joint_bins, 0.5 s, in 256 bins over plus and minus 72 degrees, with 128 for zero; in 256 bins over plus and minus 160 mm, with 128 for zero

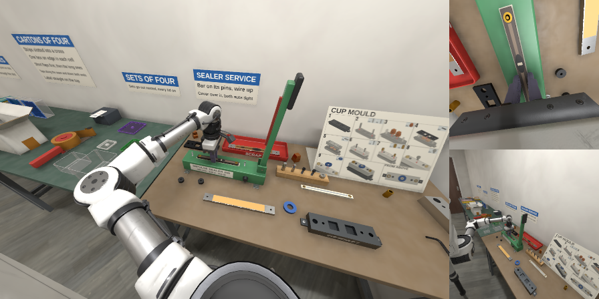R joints -76 93 81 101 -96 -97 62, 699 211 872, 0 -2 -100, -100 -4 0, 15. Torso joints 538. Base. Camera 251 25 1338, 72 22 -65, 29 -96 0

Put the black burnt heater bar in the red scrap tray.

130 130 125 126 126 125 128 1 128 128 128 128
